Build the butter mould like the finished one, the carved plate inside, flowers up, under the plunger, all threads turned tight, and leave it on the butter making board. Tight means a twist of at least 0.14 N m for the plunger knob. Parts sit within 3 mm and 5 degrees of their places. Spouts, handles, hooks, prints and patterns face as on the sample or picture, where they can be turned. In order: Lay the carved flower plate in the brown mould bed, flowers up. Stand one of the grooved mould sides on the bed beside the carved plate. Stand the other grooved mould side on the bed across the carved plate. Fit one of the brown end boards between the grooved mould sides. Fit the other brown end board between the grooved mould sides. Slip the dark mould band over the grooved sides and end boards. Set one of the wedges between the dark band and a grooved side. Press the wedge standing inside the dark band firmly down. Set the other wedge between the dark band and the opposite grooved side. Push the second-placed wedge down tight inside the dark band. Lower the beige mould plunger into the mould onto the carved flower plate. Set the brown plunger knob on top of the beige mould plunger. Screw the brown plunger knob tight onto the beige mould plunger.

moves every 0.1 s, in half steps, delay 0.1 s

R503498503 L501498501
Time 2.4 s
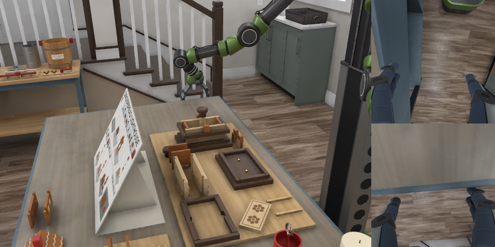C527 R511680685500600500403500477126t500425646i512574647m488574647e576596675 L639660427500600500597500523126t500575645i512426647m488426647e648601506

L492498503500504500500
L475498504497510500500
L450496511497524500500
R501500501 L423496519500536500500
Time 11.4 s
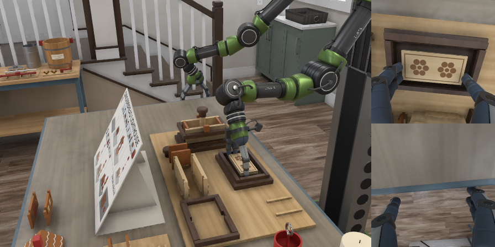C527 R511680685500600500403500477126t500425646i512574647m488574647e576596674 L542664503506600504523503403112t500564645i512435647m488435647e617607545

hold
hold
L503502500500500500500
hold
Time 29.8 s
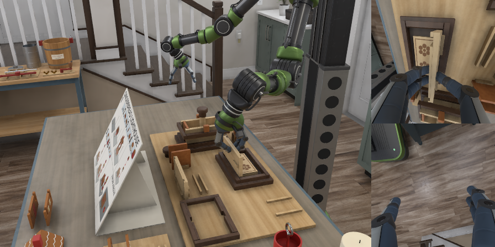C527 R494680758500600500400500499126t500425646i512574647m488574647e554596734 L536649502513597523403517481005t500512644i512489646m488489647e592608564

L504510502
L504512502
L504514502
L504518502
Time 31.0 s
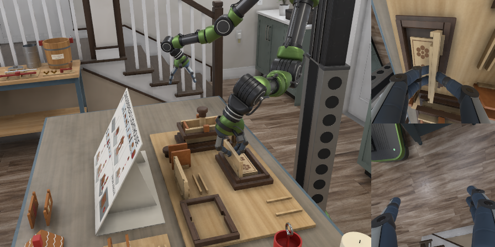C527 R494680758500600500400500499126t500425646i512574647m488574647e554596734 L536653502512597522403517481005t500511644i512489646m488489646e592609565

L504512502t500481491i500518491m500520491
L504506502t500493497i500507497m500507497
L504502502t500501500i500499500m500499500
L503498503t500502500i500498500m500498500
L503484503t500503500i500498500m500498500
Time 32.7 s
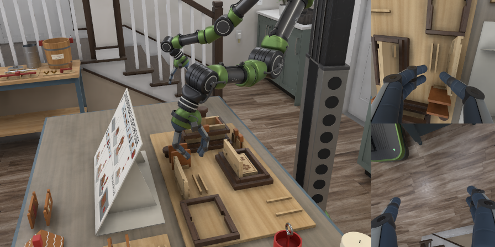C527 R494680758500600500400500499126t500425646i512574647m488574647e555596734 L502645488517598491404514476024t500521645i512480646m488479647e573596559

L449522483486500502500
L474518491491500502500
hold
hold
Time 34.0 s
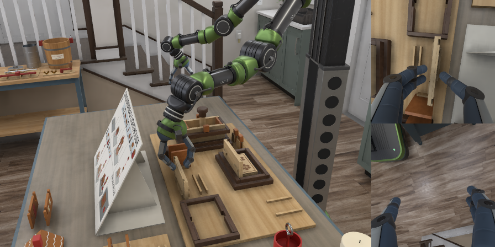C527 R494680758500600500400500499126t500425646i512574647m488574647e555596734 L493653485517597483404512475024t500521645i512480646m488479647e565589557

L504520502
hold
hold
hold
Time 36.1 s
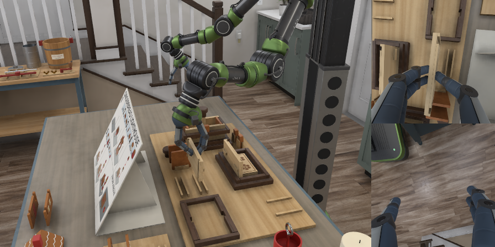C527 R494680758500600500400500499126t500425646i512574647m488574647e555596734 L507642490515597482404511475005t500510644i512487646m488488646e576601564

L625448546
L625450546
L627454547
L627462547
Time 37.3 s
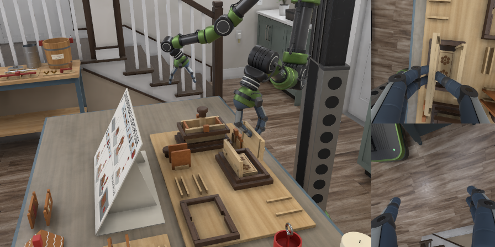C527 R494680758500600500400500499126t500425646i512574647m488574647e554596734 L553640506515597482404511476005t500510644i512487646m488488646e605619586

L505538503
hold
hold
hold
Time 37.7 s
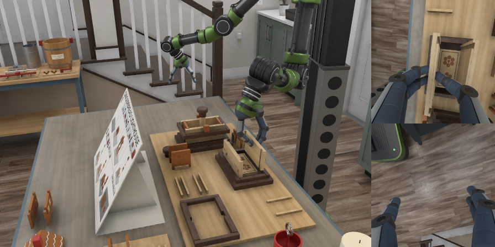C527 R494680758500600500400500499126t500425646i512574647m488574647e554596734 L554647507516597482404511475005t500510644i512487646m488488646e607620589

hold
hold
hold
L502498499
hold
L502500499
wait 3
L500498500502500499500
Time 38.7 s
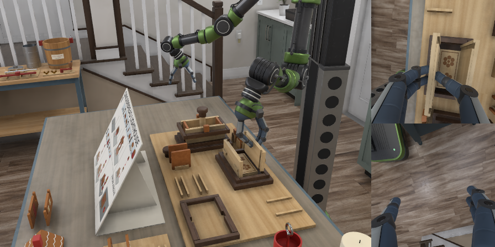C527 R494680758500600500400500499126t500425646i512574647m488574647e554596734 L554648507516597482404511476005t500510644i512487646m488488646e607620589

L500496500503498497500
L500496497502498496500
L500496497502500496500
L502498499502500496500
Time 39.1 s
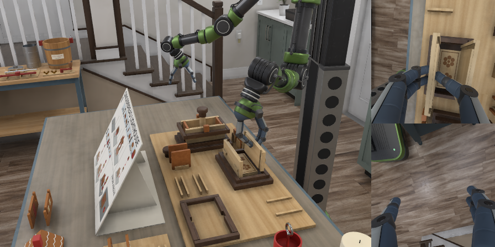C527 R494680758500600500400500499126t500425646i512574647m488574647e554596734 L554648506517597483404513475005t500510644i512487646m488488646e607620588

hold
hold
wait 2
L503500500
L504504502499500498500
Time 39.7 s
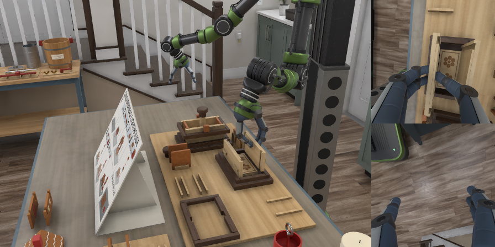C527 R494680758500600500400500499126t500425646i512574647m488574647e554596734 L554648506519597484404514475005t500510644i512487646m488488646e606619587

L504508502t500475486m500524487
L503510503
L501510502
L501510502
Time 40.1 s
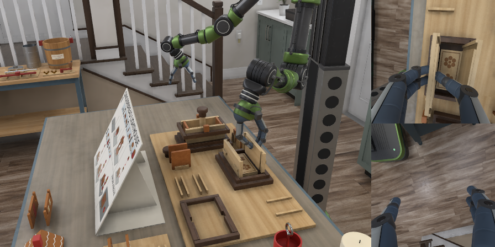C527 R494680758500600500400500499126t500425646i512574647m488574647e554596734 L554649506519597483404515475005t500510644i512488646m488488646e606620588

L501510502
L501512502
L500512500
L503514500
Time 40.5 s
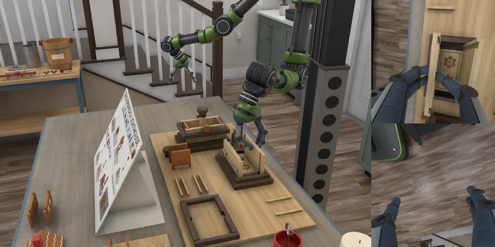C527 R494680758500600500400500499126t500425646i512574647m488574647e554596734 L553650506519597483404515475005t500510644i512488646m488488646e606620588

L503518500
L503518500
L503520500
L503520500
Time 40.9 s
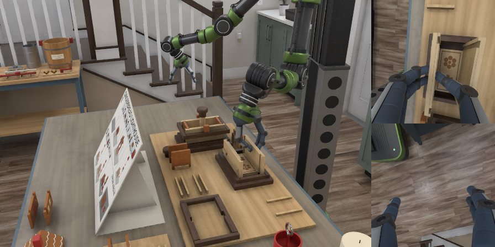C527 R494680758500600500400500499126t500425646i512574647m488574647e554596734 L553652506519597483404515475005t500510644i512488646m488488646e607620588

L503520500
L503518500
L503516500
hold
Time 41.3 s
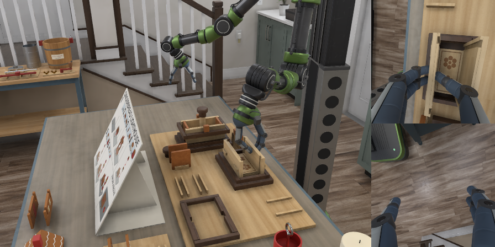C527 R494680758500600500400500499126t500425646i512574647m488574647e554596734 L553653506519597482404514475005t500510644i512488646m488488646e607620589

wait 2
L503510500t500487494i500513495m500513495
L503506500t500501500i500501500m500501500
L503502500t500502500i500499500m500499500
L503496500t500502500i500498500m500498500
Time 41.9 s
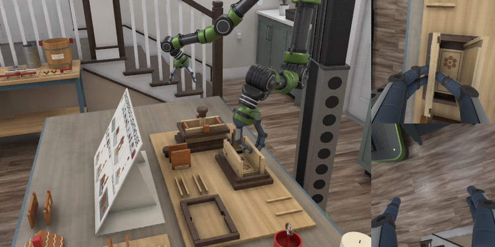C527 R494680758500600500400500499126t500425646i512574647m488574647e554596734 L553653506519597483404515475008t500512644i512486646m488487646e607620589

L503482500t500503500i500497500m500497500
L503466500498502501500
L494452502501508502500t500503500
L480446507501516502500t500503500i500499500m500499500
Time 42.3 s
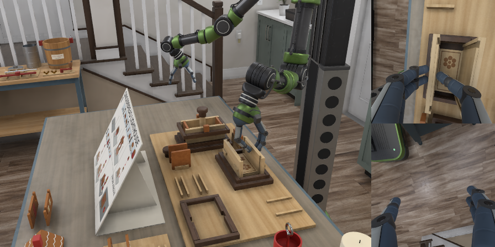C527 R494680758500600500400500499126t500425646i512574647m488574647e554596734 L553651506519597483404515476014t500515644i512484646m488484646e607620589

L448450516504536502500t500503501i500499500m500498500
L414462523507556502500t500503501i500499500
L390476528511576501500i500499500
L380488532513588500500
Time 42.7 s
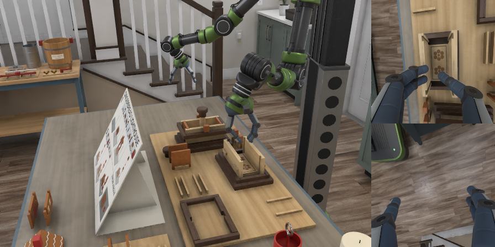C527 R494680758500600500400500499126t500425646i512574647m488574647e554596734 L544644509515597482401514496019t500518645i512483646m488482646e603618585

L377494534514598498500
L379498534514602498500
L379500534516602497500
L381500533515602495500
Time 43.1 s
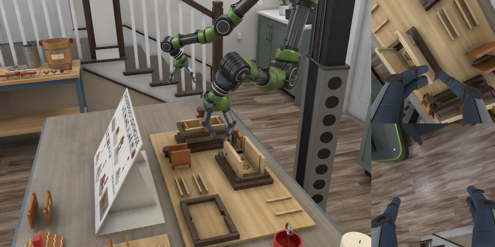C527 R494680758500600500400500499126t500425646i512574647m488574647e554596734 L524643514507598483413515548020t500519645i512482646m488482646e593614576

L377502534513600494500
L374504534510596494500
L381506533508582494500
L395508531506568495500
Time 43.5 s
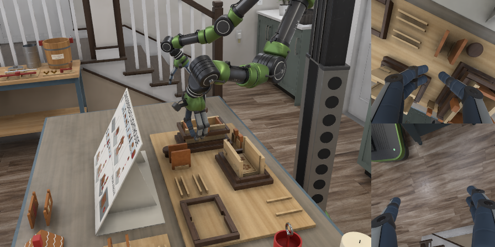C527 R494680758500600500400500499126t500425646i512574647m488574647e555596734 L504644518503599487451513586020t500519645i512482646m488482646e577604568

L424514525505548496500
L450520519503532497500
L475516511
L490510506500508500500
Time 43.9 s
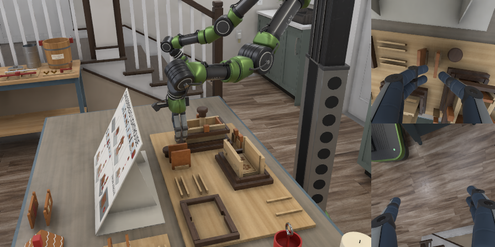C527 R494680758500600500400500499126t500425646i512574647m488574647e555596734 L492647522503599489476511596020t500519645i512482646m488482646e565594564

hold
hold
hold
hold
L501512502
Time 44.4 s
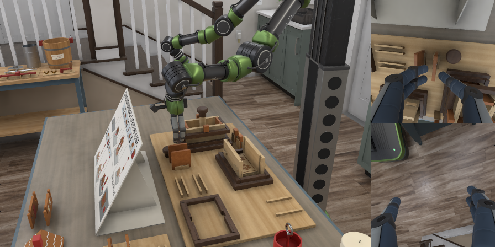C527 R494680758500600500400500499126t500425646i512574647m488574647e555596734 L491648523502599489478511597020t500519645i512482646m488482646e563592564

L500526500497498500500
L500536500
L501540502
L501528502
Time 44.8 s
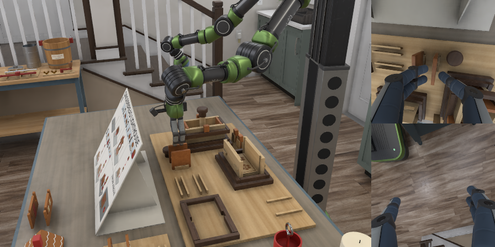C527 R494680758500600500400500499126t500425646i512574647m488574647e555596734 L490652522503599488478512597020t500519645i512482646m488482646e563592564

hold
hold
hold
L504500502
hold
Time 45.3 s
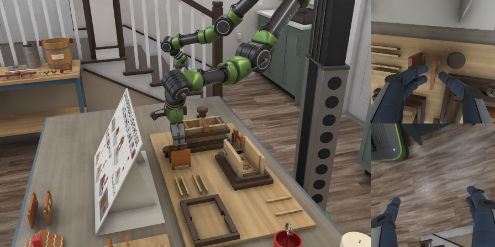C527 R494680758500600500400500499126t500425646i512574647m488574647e555596734 L490655522503599488477513597020t500519645i512482646m488482646e562592564

hold
hold
Lt500496500i500504500m500504500
L501500502
Lt500496500i500504500
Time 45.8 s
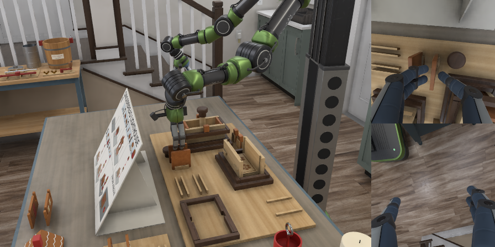C527 R494680758500600500400500499126t500425646i512574647m488574647e555596734 L490655522503599488477513597017t500517645i512484646m488483646e563592564

L501500502t500496500i500504500m500504500
L503500500t500496500i500504500m500504500
Lt500496500i500504500m500504500
L504486502t500496500i500504500m500504500
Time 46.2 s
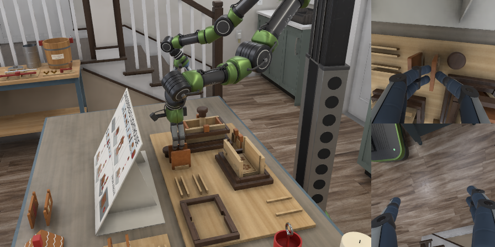C527 R494680758500600500400500499126t500425646i512574647m488574647e555596734 L490656522503599488477513597007t500512645i512488646m488488646e562592564

L504468502t500501500i500502500m500504500
L503446500500498503500t500494497i500504498m500504498
L500428494497496505500t500483491i500513494m500512494
L499406480491488518500t500473484i500520490m500519490
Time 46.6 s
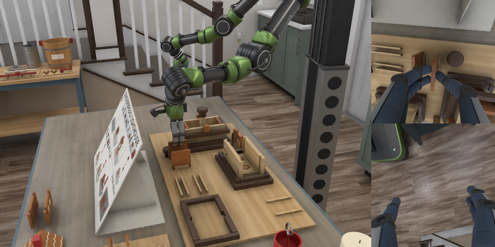C527 R494680758500600500400500499126t500425646i512574647m488574647e555596734 L490651522502599488477513596004t500512645i512490646m488490646e563592564

L499392464483486530500t500472482i500522488m500521489
L494402450473510536500t500473484
L490424442460542537500
L485446439451568529500t500474485
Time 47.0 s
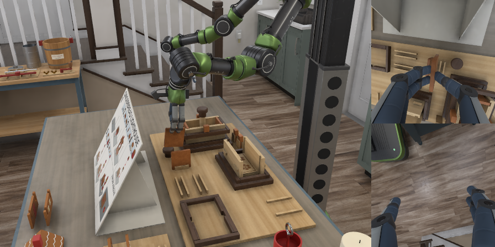C527 R494680758500600500400500499126t500425646i512574647m488574647e555596734 L489636516487597478474518595001t500509643i512491646m488490646e567596565

L483462441443580520500
L486470444437584509500
L494474447435584500500
L504478455434584490500
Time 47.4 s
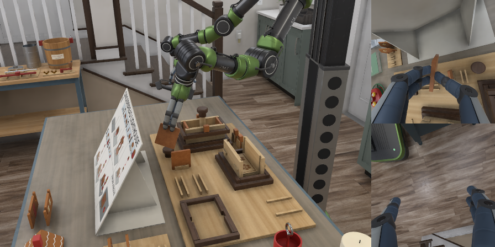C527 R494680758500600500400500499126t500425646i512574647m488574647e555596734 L485629506464584460510546588001t500509643i512491646m488491646e569597565

L514480461438584482500
L524482469440584472500
L532484476443584464500
L543486482448584458500
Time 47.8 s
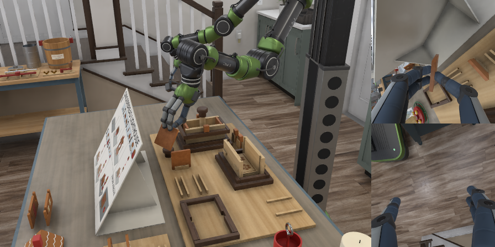C527 R494680758500600500400500499126t500425646i512574647m488574647e555596734 L487626499450573453549568554001t500509643i512491646m488491646e571600567

L552490490453582451500
L564492498458582444500
L575496507464582439500
L589498519473580434500
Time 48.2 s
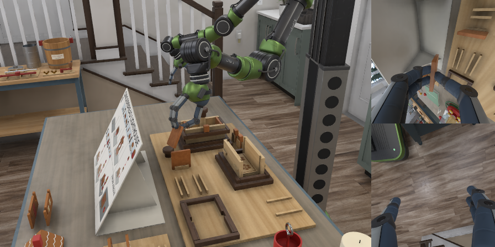C527 R494680758500600500400500499126t500425646i512574647m488574647e555596734 L495625497449575457581559506001t500509643i512491646m488491646e573602569

L601500529481580432500
L611502544491582434500
L618504555499584438500
L617506560503588445500
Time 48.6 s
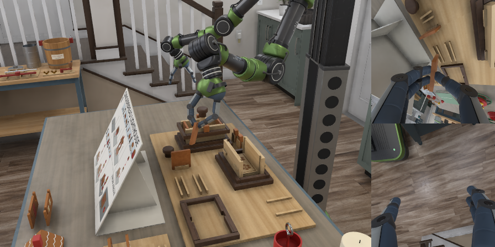C527 R494680758500600500400500499126t500425646i512574647m488574647e555596734 L510625502461587470589526462001t500509643i512491646m488491646e578607574

L614506560507594452500
L607508558512594461500t500475486i500523488m500522488
L602510555517590470500
L597512549519584479500
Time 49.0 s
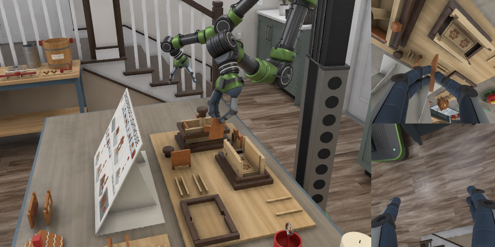C527 R494680758500600500400500499126t500425646i512574647m488574647e555596734 L528627512474596490564509424001t500509644i512491646m488491645e588613580

L590514544518576484500
L571518531514562488500
L549520521509546495500
L529516512506528498500
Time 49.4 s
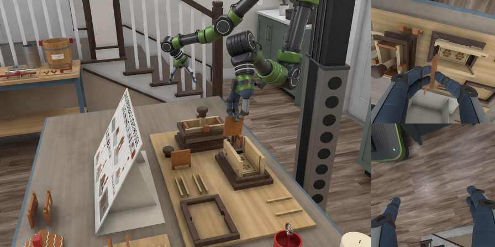C527 R494680758500600500400500499126t500425646i512574647m488574647e554596734 L541629519482598507530513406001t500509644i512491646m488491645e597617584

hold
hold
L504502502500502500500
L503500500
